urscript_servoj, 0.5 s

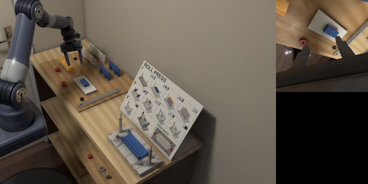R joints -33 44 76 -16 74 -10, 481 199 136, -3 -34 -94, 76 -62 20, 66. Torso joints 563. Base. Camera -165 -1126 1122, 50 59 -63, 78 -62 4
servoj([-0.5703, 0.7711, 1.3208, -0.2843, 1.2839, -0.1695])
rq_move(103)
set_torso([0.563])
set_base([0.000, 0.000, 0.0000])

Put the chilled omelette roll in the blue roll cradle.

servoj([-0.7617, 1.0489, 0.8839, -0.2729, 1.5231, -0.5279])
